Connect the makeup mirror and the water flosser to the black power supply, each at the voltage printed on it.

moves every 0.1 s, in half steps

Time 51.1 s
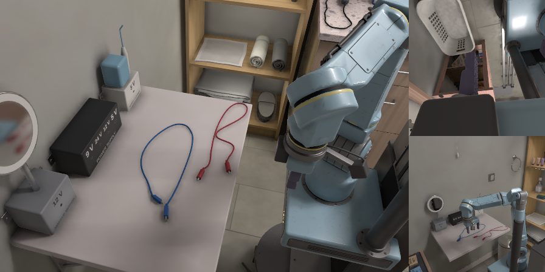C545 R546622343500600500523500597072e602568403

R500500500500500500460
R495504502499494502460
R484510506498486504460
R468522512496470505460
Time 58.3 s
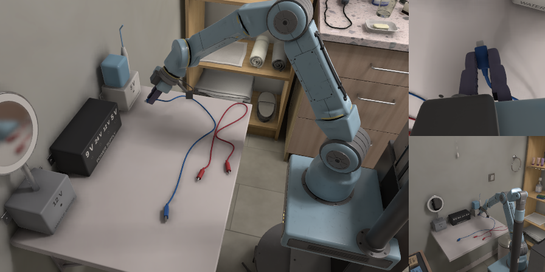C545 R463670464441580488483503598013e559587445

R481506592500570504500
R476510579500556504500
R471514561501540503500
R469516535501524503500
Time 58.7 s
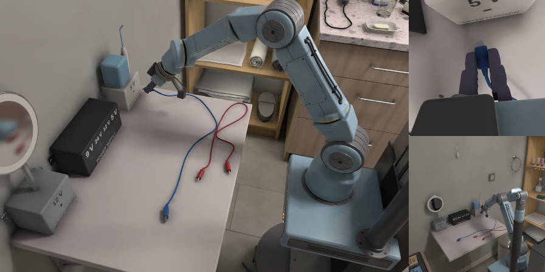C545 R459672479438578509518503598013e552590441

R473516517
R484510506500502500500
hold
hold
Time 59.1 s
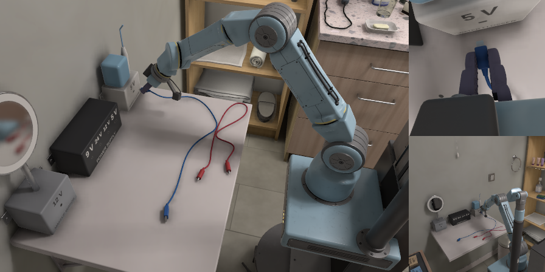C545 R455674481438578513523503597013e548593441

hold
hold
R497502501
R494506504503500499500
R491508505
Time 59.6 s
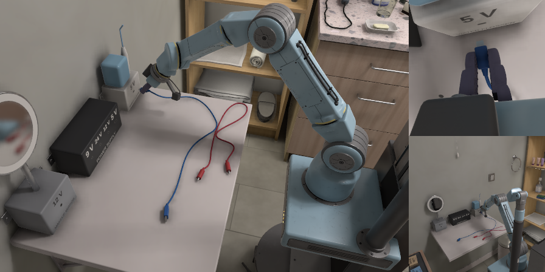C545 R454675482439578513523501597013e548594441

R492508503
R492508503502502501500
R492508503
R492508503
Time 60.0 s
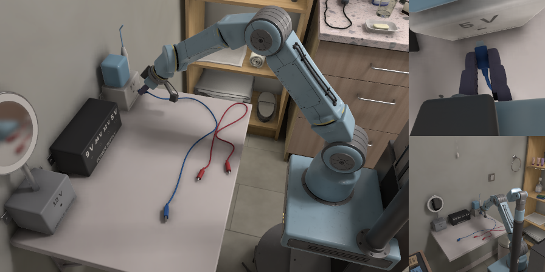C545 R453677482439578515524501597013e546595441

R493508506503502499500
R493508506
R492508503
R493508506
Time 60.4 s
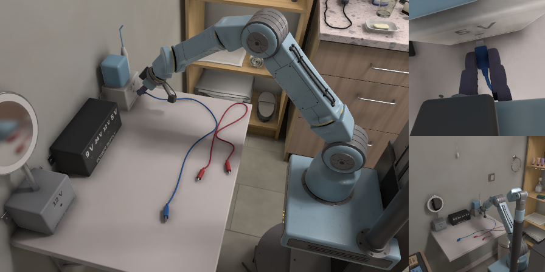C545 R451678484439578516525499597013e544597440

R492508503503500499500
R490504502
R490500502
R489500504
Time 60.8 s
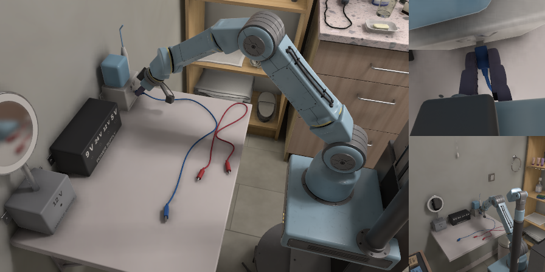C545 R449679484439578517524498597013e542598440

R489500504
R488500503
R485500504
R483500503e487510494
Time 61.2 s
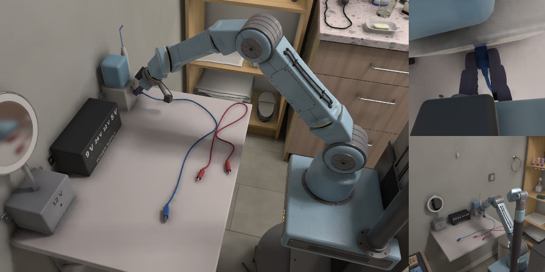C545 R448679484440578517525498597013e540600440

R488500503
hold
hold
R492500503
R497500501501500503510
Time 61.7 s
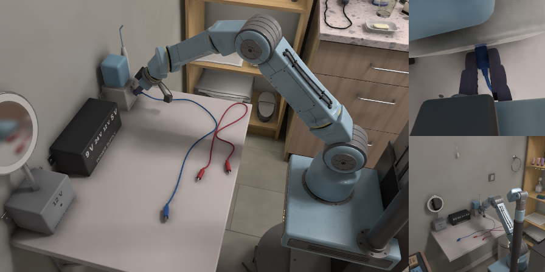C545 R448679484440578517525498597013e540600439

R497500501501500503508
hold
hold
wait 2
R508492497
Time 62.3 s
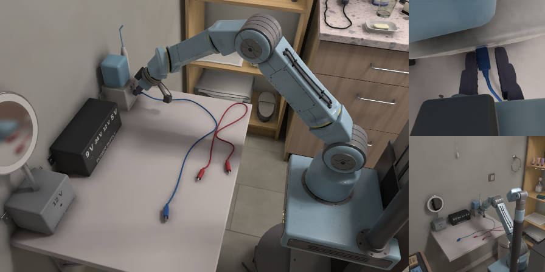C545 R447679484439578517524498597021e540600439

R517480490
R530464476498494499500
R536458457496486498500
R536468428493472497500
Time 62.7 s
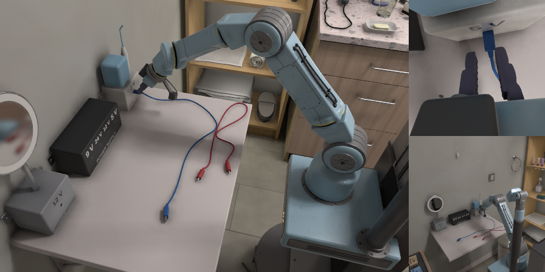C545 R453672479439578513520499598021e547593438

R528488403489460495500
R522502392487452494500
R524504386485448494500
R522506390486450492500
